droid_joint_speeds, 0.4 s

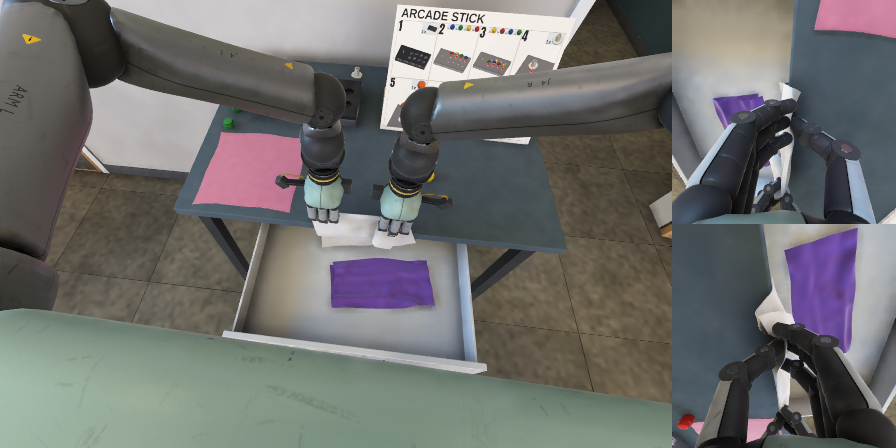R joints 94 17 -117 97 -63 0 -10, 493 -66 852, 0 1 -100, -100 0 0, 0, tips 0 -8 145, 23 -3 145, 0 9 149, -23 -4 145. L joints 94 19 -117 98 -64 0 -13, 496 85 855, -1 0 -100, 100 -1 -1, 0, tips 0 16 143, 23 5 144, 0 0 146, -23 5 144. Torso joints 766. Base. Head 8 60. Camera 122 9 1476, 49 7 -87, 14 -99 0

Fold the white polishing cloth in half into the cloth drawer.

[-0.06, -0.10, -0.04, -0.38, 0.04, 0.12, -0.24, 1.00, 0.000, 0.000, 0.000, 0.000, 0.000, 0.000, 0.000, 0.000, 0.000, 0.000, 0.000, 0.000, -0.06, -0.11, -0.04, -0.41, 0.05, 0.12, -0.25, 1.00, 0.000, 0.000, 0.000, 0.000, 0.000, 0.000, 0.000, 0.000, 0.000, 0.000, 0.000, 0.000, 0.000, 0.000, 0.000, 0.000, 0.00, 0.00]
